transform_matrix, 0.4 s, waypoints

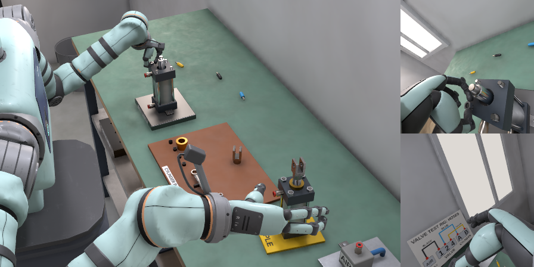R 411 -420 490, 72 57 -39, 63 -77 4, 81, tips 13 -10 103, 18 89 104, 3 90 105. L 360 533 166, 0 0 -100, -43 -90 0, 2, tips 8 -28 91, 23 -47 92, 5 -38 58. Base. Camera 161 -938 1066, 18 76 -62, 97 -25 -3
right matrix: 0.278 0.632 0.724 0.411 0.273 -0.774 0.571 -0.420 0.921 0.039 -0.388 0.490; gripper: 0.081; thumb: 0.013 -0.010 0.103; index: 0.018 0.089 0.104; middle: 0.003 0.090 0.105
left matrix: 0.903 -0.430 -0.003 0.360 -0.430 -0.903 0.000 0.533 -0.003 0.001 -1.000 0.166; gripper: 0.002; thumb: 0.008 -0.028 0.091; index: 0.023 -0.047 0.092; middle: 0.005 -0.038 0.058
base: 0.000 0.000 0.000

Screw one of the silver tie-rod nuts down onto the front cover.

right matrix: 0.277 0.632 0.724 0.410 0.275 -0.774 0.570 -0.418 0.921 0.041 -0.388 0.491
left matrix: 0.903 -0.430 -0.002 0.359 -0.430 -0.903 -0.002 0.535 -0.001 0.003 -1.000 0.165; gripper: 0.008; thumb: 0.016 -0.024 0.091; index: 0.015 -0.053 0.092; middle: 0.005 -0.038 0.057
